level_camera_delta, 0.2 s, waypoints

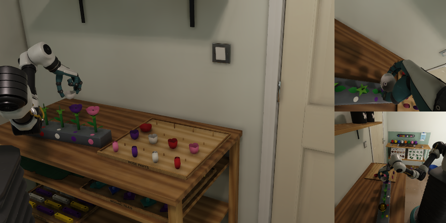R -451 476 1492, 1 100 -1, 70 0 71, 50, tips 15 12 124, 23 77 125, 6 77 125, -9 41 61, -21 40 55. Base. Camera 693, -2 37 93, 100 5 0

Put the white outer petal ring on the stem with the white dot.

R460500510501504500486t500505500i500498500m500497499r500499500l500500500 B499500500
